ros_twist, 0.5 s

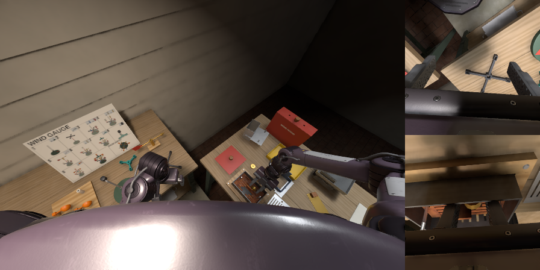R 297 -284 38, -30 37 -88, -77 -64 0, 38. L 269 148 234, 0 0 -100, 0 100 0, 110. Base. Camera 123 -1 843, 54 1 -84, 1 -100 0

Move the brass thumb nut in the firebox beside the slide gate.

right_twist: {linear: {x: 0.000, y: 0.000, z: 0.031}, angular: {x: 0.00, y: 0.00, z: 0.00}}
right_gripper: {position: 0.016}
left_twist: {linear: {x: 0.000, y: 0.000, z: 0.000}, angular: {x: 0.00, y: 0.00, z: 0.00}}
left_gripper: {position: 0.110}
cmd_vel: {linear: {x: 0.000, y: 0.000}, angular: {z: 0.000}}
